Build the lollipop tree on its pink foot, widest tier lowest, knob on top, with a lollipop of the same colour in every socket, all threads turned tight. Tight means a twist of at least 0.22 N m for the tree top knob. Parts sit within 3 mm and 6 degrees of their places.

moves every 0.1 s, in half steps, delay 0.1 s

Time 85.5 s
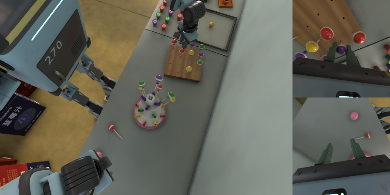C571 R458650234500600499437500578050e385590208 L546679387500600500455500589025e496611445

L502494501
L500466500500500500494
L497434498
L480420487499502497500
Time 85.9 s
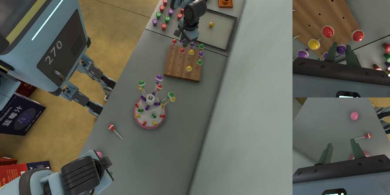C571 R458650234500600499437500578050e385590208 L545670387500600500455500589025e496609446

L460424474500504493500
L442440457498508489500
L430454442496508488500
L427462433497508486500e507490493
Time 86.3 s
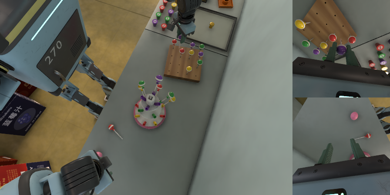C571 R458650234500600499437500578050e385590208 L534659379508600498459505591025e495605449

L431462431497510486500e513488480
L433464427497510486500e519494467
L435464424495510485500e522496455
L437464421495510485500
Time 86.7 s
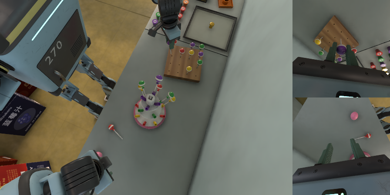C571 R458650235500600499437500578050e385591208 L520651363519598495466511594025e499603442

L440460420497508486500
L441464418497508486500
L442464417495510485500
L444462418495510485500e519484409
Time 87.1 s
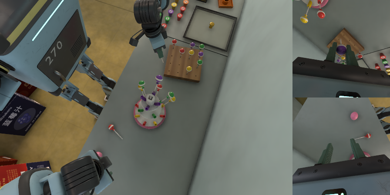C571 R458650234500600499437500578050e385590208 L507643345530595491474517595025e504603426

L443462419497510486500e515478404
L443462419497510486500e510462401
L444464418497508486500e504446400
L444462418495508485500e496428400
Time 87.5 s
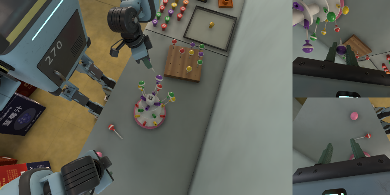C571 R458650234500600499437500578050e385590208 L494634326540590486484522596025e507594404

L442462417495510485500e488438399
L441462418495510485500e478440399
L446464422496508488500e469438405
L461478432498508489500e470458425
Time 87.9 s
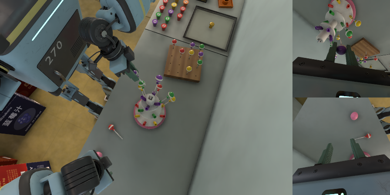C571 R458650234500600499437500578050e385590208 L482626308549585481492525596025e502580383

L477494447497506491500e477486447
L491500470
L497502491498502499500
L500500500
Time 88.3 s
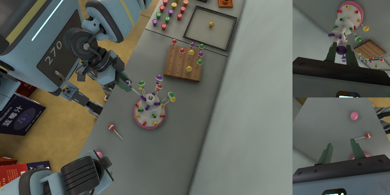C571 R458650234500600499437500578050e385590208 L480626303551583479495527596025e499579375

hold
hold
L504506498501500503500
L511512495499502504500
